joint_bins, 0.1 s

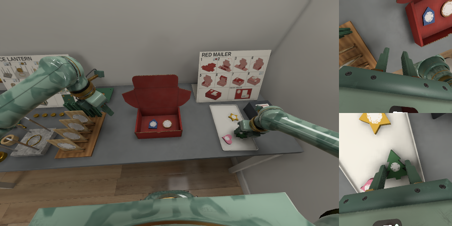R joints 26 71 -43 110 76 -77 68, 418 -406 19, 21 -3 -98, -17 -99 0, 44. L joints 64 53 -53 113 115 -118 56, 471 250 181, 9 -13 -99, -58 -81 6, 30. Torso joints 294. Base. Head -3 53. Camera 157 -4 571, 60 -3 -80, -5 -100 0

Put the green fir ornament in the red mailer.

132 131 129 135 133 121 134 80 128 128 128 128 128 128 128 69 128 128 128 128 128 128
